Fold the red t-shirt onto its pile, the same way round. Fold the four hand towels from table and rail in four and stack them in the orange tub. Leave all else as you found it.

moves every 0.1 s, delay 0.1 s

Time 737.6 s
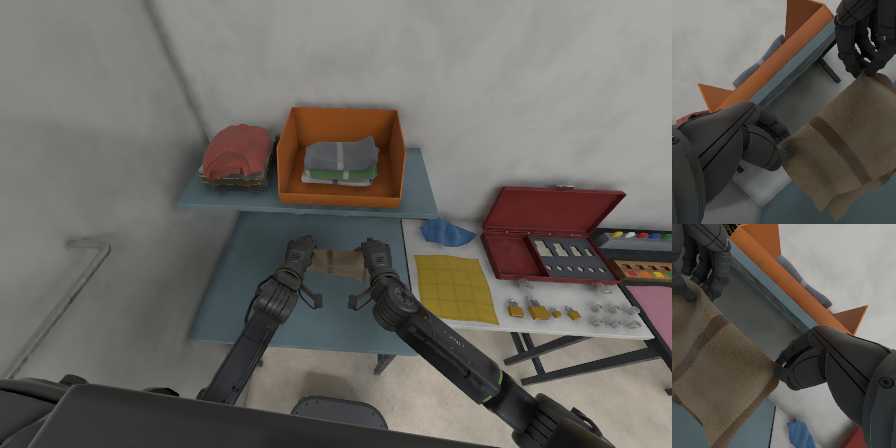C550 R522639339493581558490441580000t515538602i518551606m503549604r489544602l477546592e584620245 L486639340514581557481559421005t513466602i518448605m503448605r489452603l477452592e438627232 E507550

R499484498502500500500 L500483499502500500500e488498508
R500472498503500500500 L499472499503500500500e487498510
R500463498504501501500 L499463499504500499500e490499510
R500457498505501501500 L500457498504500499500e494500510
R500455498505500501500 L500454498505500499500e496500511
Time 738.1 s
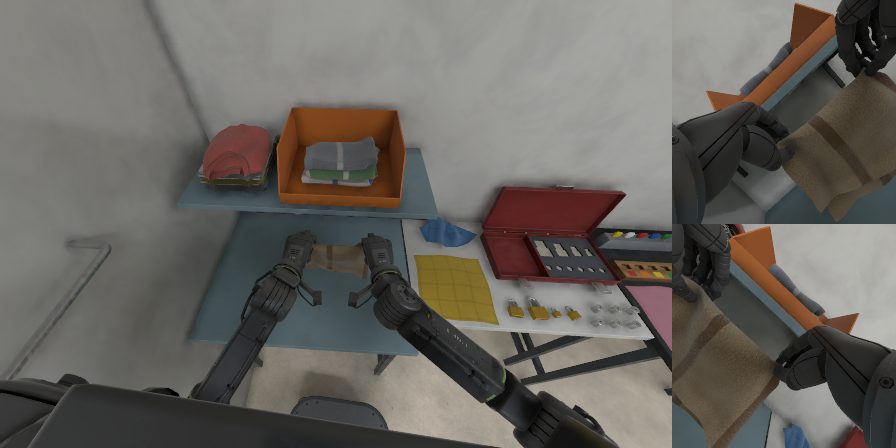C550 R522630338493579561490439578000t515538602i518551606m503549604r489544602l477546592e586620246 L485630340514579560482561423005t513466602i518448605m503448605r489452603l477452592e435626235 E507550

R500455498505500501500 L500453498505499498500e498500513
R500454498505500501500 L500454498505499498500
R500455498505500500500 L500454498505500498500
R500454498505500500500e501494516 L500454498505500499500
R500455498505500500500e500494517 L499455498506500499500
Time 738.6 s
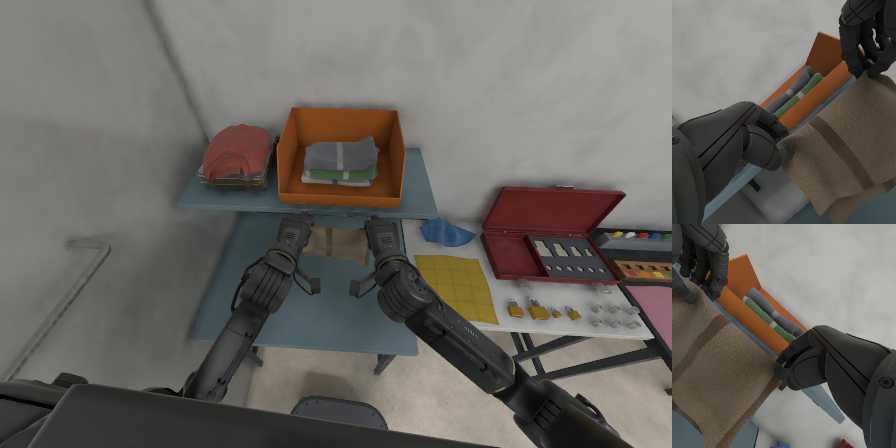C550 R521614338492575566491434575000t515538602i518551606m503549604r489544602l477546592e586618250 L486614340515575564483566427005t513466602i518448605m503448605r489452603l477452592e434626240 E507550

R500454498506500501500e499494519 L499455499506500499500
R500454500506501501500e497493520 L500454500506500499500
R500453502506501501500e496492523 L500452502505500499500
R500451505506500501500 L500451504505499498500
R500451507506500501500 L500451507506499498500
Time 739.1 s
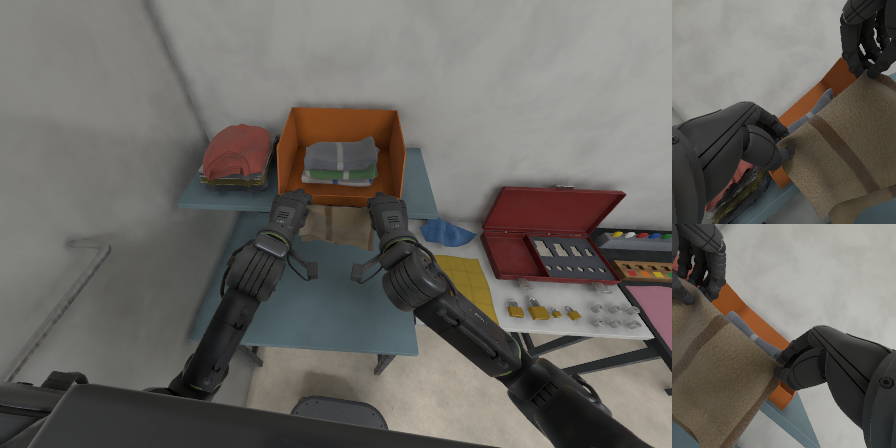C550 R522594339492570571492428569000t515539602i518551606m503549605r489544602l477546592e585615259 L486594341516570570484572432005t513466602i518448605m503448605r489452603l477452592e436626252 E507550

R501451509506500501500 L500451510506499498500
R501452512506500500500 L501452512506500499500
R501454514506500500500 L501454514506500499500e504486548
R501459515505500500500 L500458514506500499500e502485544
R500471511504500501500 L500470510e500488531
